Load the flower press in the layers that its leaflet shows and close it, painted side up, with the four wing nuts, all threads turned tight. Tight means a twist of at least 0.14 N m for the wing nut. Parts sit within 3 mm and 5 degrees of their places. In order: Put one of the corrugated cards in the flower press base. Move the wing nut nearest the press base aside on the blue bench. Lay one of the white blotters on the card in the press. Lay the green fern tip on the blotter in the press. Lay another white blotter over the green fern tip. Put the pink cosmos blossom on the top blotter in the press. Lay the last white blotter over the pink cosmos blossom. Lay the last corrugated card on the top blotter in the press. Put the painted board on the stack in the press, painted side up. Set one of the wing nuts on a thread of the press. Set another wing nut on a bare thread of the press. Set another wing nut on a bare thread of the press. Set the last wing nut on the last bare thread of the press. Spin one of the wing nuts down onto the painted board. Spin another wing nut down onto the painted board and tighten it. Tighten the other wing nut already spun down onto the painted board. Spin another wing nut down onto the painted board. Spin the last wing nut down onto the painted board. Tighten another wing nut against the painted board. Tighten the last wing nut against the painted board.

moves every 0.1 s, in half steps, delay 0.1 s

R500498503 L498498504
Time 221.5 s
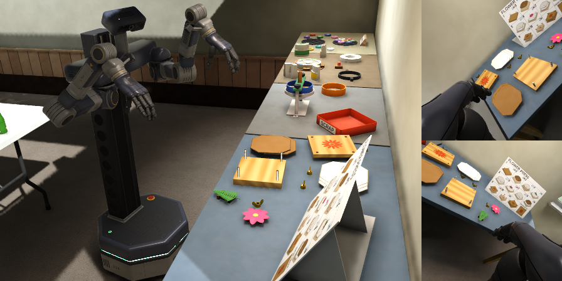C526 R432632593500600500586500449096t515488623i521606624m504606625r487607622l472604602e353634612 L505615661500600500414500551096t515512623i521394624m504394625r487393622l472396602e464630708

E504511
E514536
L500500503 E526567
R498498504 E536590
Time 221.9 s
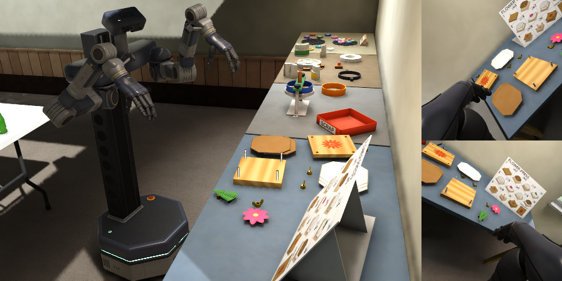C526 R432632593500600500586500449096t515488623i521606624m504606625r487607622l472604602e354634612 L505615661500600500414500551096t515512623i521394624m504394625r487393622l472396602e464630708

E537593
E529574
hold
hold
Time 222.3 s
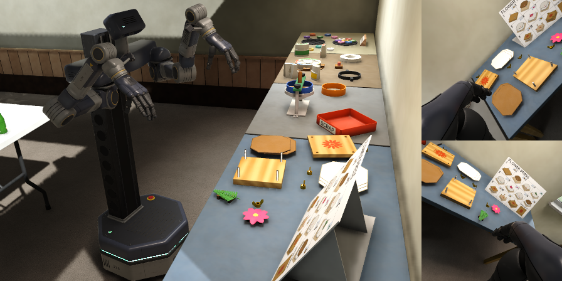C526 R432632593500600500586500449096t515488623i521606624m504606625r487607622l472604602e354634612 L505615661500600500414500551096t515512623i521394624m504394625r487393622l472396602e464630708

hold
hold
hold
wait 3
L503498505
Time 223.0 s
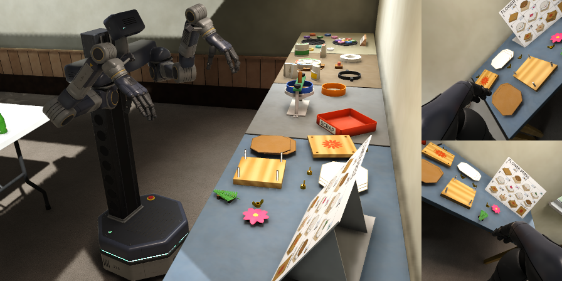C526 R432632593500600500586500449096t515488623i521606624m504606625r487607622l472604602e354634612 L505615661500600500414500551096t515512623i521394624m504394625r487393622l472396602e464630708

L509496507496502498500
L514494508494502497500e518504508
L521492511494504497500e527504514
L527490514492506495500e531504517
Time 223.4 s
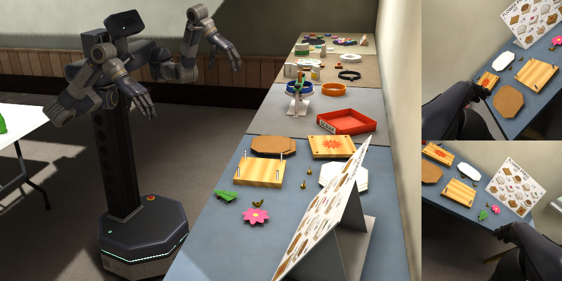C526 R432632593500600500586500449096t515488623i521606624m504606625r487607622l472604602e354634612 L508615661501600498414502552096t515512623i521394624m504394625r487393622l472396602e466631708

L531488514491506493500e538508524
L533488517489508493500e544510527
L536488521488510491500e546514531
L538486524488512488500e550514538
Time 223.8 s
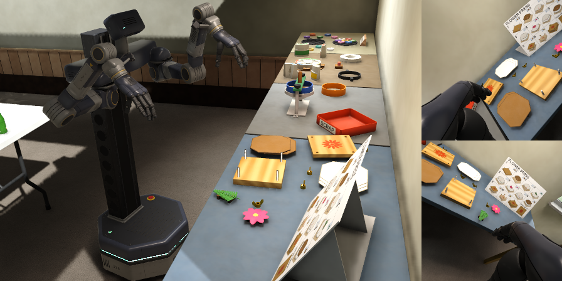C526 R432632593500600500586500449096t515488623i521606624m504606625r487607622l472604602e354634612 L515612664506599491418510556096t515512623i521394624m504394625r487393622l472396602e474632713

L537488527490512487500e555512546
L535490528490514487500e558512554
L531494528493518488500e554516561
L526498531493520488500e555516570
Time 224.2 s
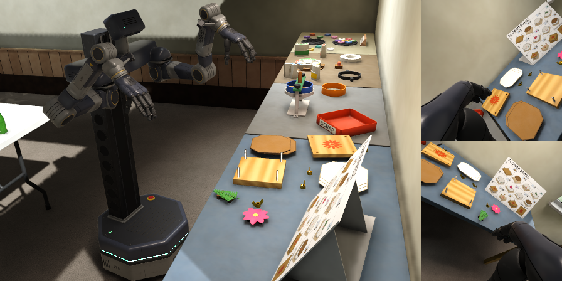C526 R432632593500600500586500449096t515488623i521606624m504606625r487607622l472604602e353634612 L524610668514597483426522563096t515512623i521394624m504394625r487393622l472396602e486635723

L520506534496522489500e554514575
L516514539498522489500e550514580
L514520547499522491500e546516589
L516524563500518496500e543514607
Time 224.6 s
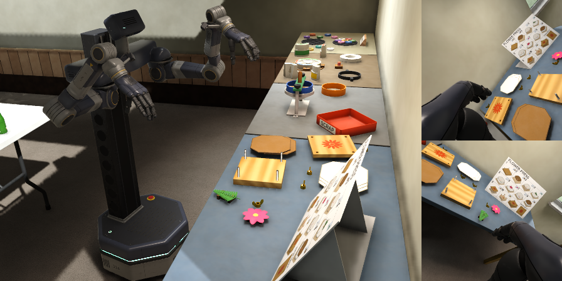C526 R432632593500600500586500449096t515488623i521606624m504606625r487607622l472604602e353634612 L528612676520596478439529574096t515512623i521394624m504394625r487393622l472396602e497639739

L520524581501508497500e535508614
L526520599503498498500e523508614
L524518607503494498500e513502613
L520522609504492500500e504500616
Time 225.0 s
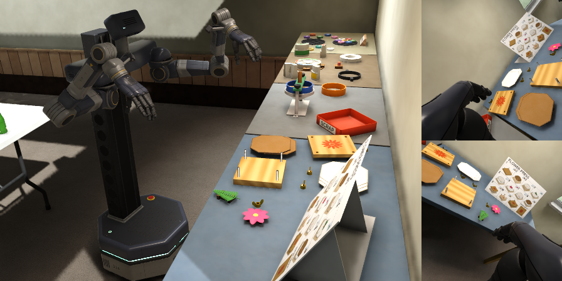C526 R432632593500600500586500449096t515488623i521606624m504606625r487607622l472604602e353635612 L533617694522595479443530576096t515512623i521394624m504394625r487393622l472396602e505641763

L512526607507490500500e494502615
L505532604509490504500e485502611
L499536600510492506500e475498608
L491540596510492508500e468500603
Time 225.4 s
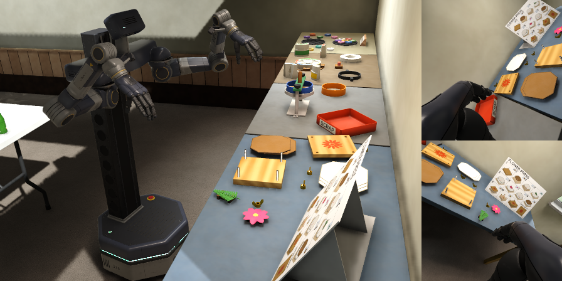C526 R432632593500600500586500449096t515488623i521606624m504606625r487607622l472604602e353634612 L536624716522596486437525574096t515512623i521394624m504394625r487393622l472396602e504641789

L484540591508492509500e461498595
L481540586508492509500e458498585
L477542579509492511500e455500578
L474540571507492512500e455502569
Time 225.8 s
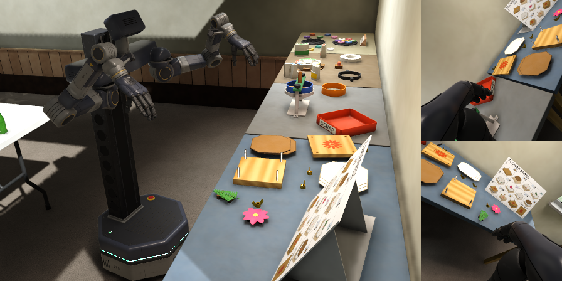C526 R432632593500600500586500449096t515488623i521606624m504606625r487607622l472604602e354635612 L532633736517598493432517571096t515512623i521394624m504394625r487393622l472396602e495641810

L472538563505492513500e456502559
L471536557505494513500e454496553
L471532550504494511500e456498547
L474526543503494510500e461496537
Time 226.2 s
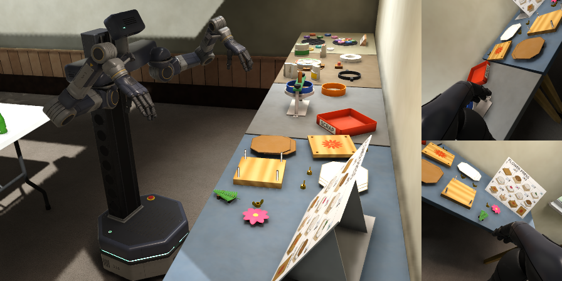C526 R432632593500600500586500449096t515488623i521606624m504606625r487607622l472604602e354634612 L526642749508600498427507568096t515512623i521394624m504394625r487393622l472396602e485642824

L476522535503496510500e465498532
L479518527502498508500e474500522
L484514521501498506500e481504516
L490510515500498504500e486500511
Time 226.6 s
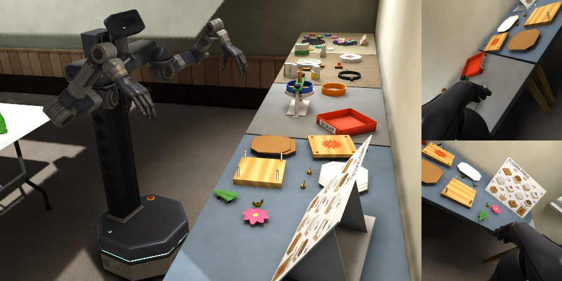C526 R432632593500600500586500449096t515488623i521606624m504606625r487607622l472604602e354635612 L521647756502600500425501566096t515512623i521394624m504394625r487393622l472396602e477641831

L492504507
L495500503
hold
hold
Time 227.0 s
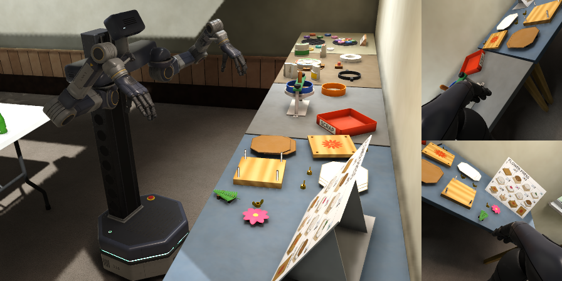C526 R432632593500600500586500449096t515488623i521606624m504606625r487607622l472604602e354635612 L520648758500600500424500565096t515512623i521394624m504394625r487393622l472396602e475642833

hold
hold
hold
L497498502
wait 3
Rm500497500
Ri498500500m500480498r500487501l500497502
Ri496500500m501453483r500460494l502476507
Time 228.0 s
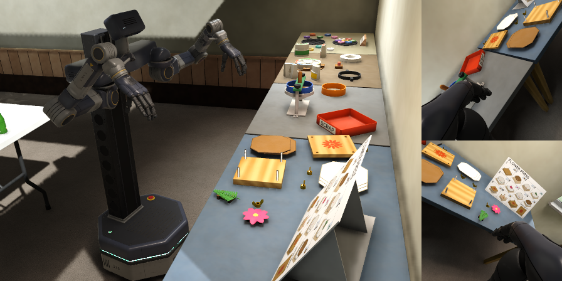C526 R432632593500600500586500449096t515488623i521606624m504605625r487606622l472604602e354635612 L520647758500600500424500565096t515512623i521394624m504394625r487393622l472396602e475642833

Ri495500500m502443459r502439468l506444494
Ri496500500m502459454r503448450l507438465
Rm501483466r502474452l505460454
Rm501497485r501494473l502489463
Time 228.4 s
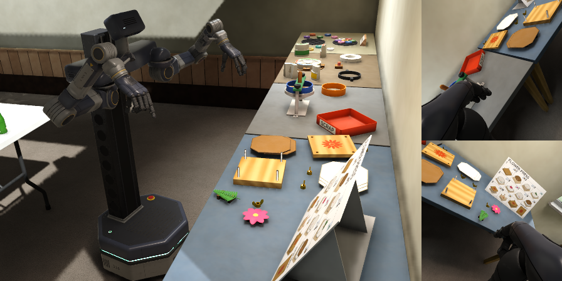C526 R432632593500600500586500449072t515488623i516605624m506545583r490542584l478541586e354635612 L520647758500600500424500565096t515512623i521394624m504394625r487393622l472396602e475642833

Rr500500490l500500487
Rl501500497
R498496501l501500498e500496500 L498496501e502494499
R498488501l500501497e500488500 L498486501e502486499
